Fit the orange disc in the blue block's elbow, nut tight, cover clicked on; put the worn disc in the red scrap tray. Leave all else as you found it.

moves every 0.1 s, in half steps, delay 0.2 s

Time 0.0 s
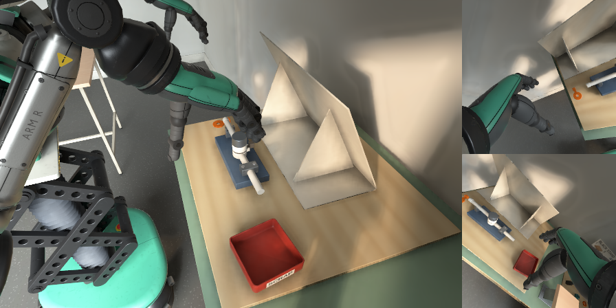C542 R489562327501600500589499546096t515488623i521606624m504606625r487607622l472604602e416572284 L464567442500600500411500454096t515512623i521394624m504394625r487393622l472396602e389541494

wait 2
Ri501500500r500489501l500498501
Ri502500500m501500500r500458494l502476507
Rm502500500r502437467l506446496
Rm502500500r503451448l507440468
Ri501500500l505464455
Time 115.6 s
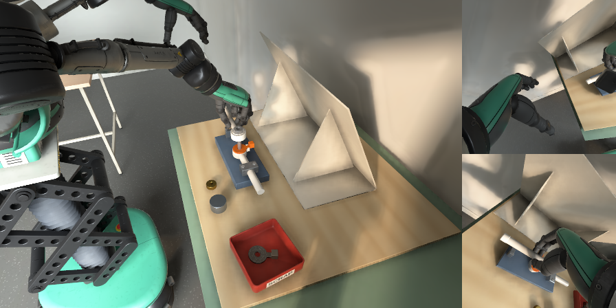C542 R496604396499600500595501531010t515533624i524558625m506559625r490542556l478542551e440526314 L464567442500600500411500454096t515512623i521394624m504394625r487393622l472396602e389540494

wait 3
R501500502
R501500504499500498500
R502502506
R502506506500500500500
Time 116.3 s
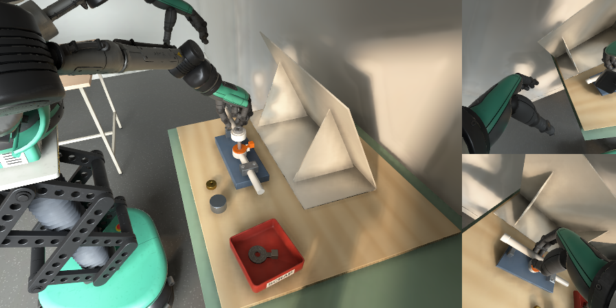C542 R496604396500600500595500531010t515533624i524558625m506559625r490542556l478542551e440526315 L464567442500600500411500454096t515512623i521394624m504394625r487393622l472396602e389540494

R501510504
R501514502
R500512500
R500508500
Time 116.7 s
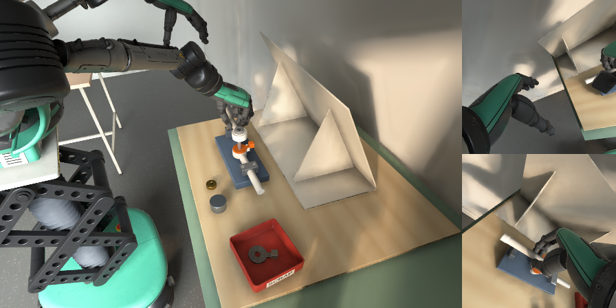C542 R497605397500600500595500531010t515533624i524558625m506559625r490542556l478542551e441526316 L464567442500600500411500454096t515512623i521394624m504394625r487393622l472396602e389540494

hold
hold
hold
hold
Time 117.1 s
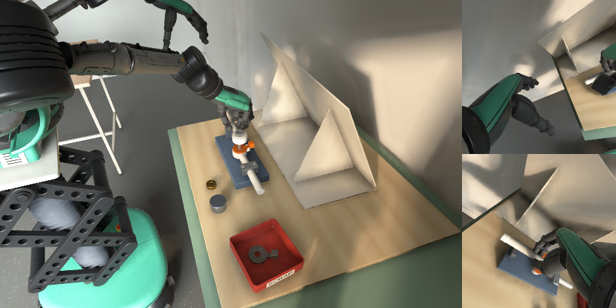C542 R497607397500600500595500531010t515533624i524558625m506558625r490542556l478542551e441526317 L464567442500600500411500454096t515512623i521394624m504394625r487393622l472396602e389540494

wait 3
R498500501
R498504501
R498508501
R500512500
R500510500
R499506498
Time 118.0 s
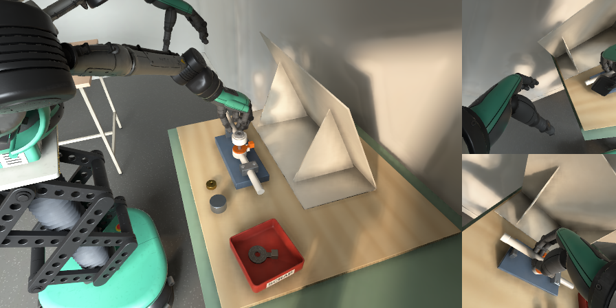C542 R496609397500600500595500531010t515533624i524558625m506558625r490542556l478542551e442526317 L464567442500600500411500454096t515512623i521394624m504394625r487393622l472396602e389540494

hold
R500502500
hold
hold
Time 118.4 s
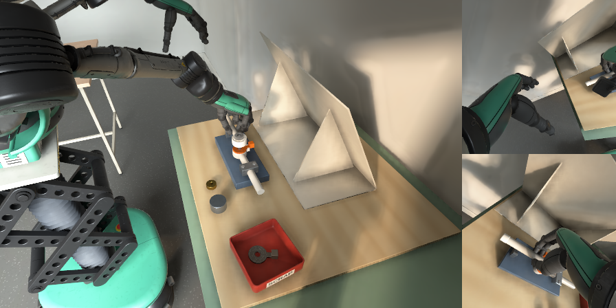C542 R496610397500600500595500531010t515533624i524558625m506558625r490542556l478542551e442527317 L464567442500600500411500454096t515512623i521394624m504394625r487393622l472396602e389540494

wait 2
R498500501
R498504501
R500506500
R500508500
